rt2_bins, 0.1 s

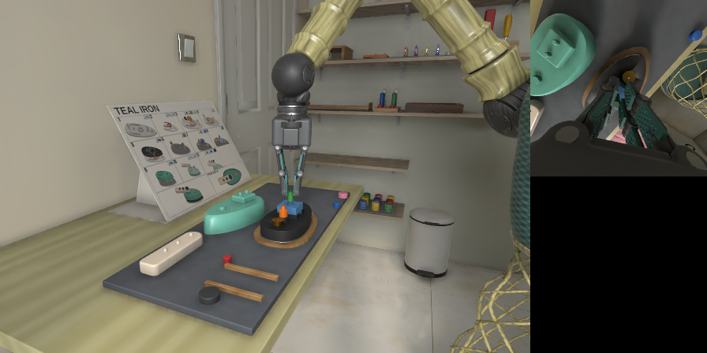R 694 -111 103, 0 0 -100, -97 23 0, 13. Camera 830 582 306, -11 -96 -25, -99 12 0

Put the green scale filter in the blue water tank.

0 128 129 127 128 128 128 235
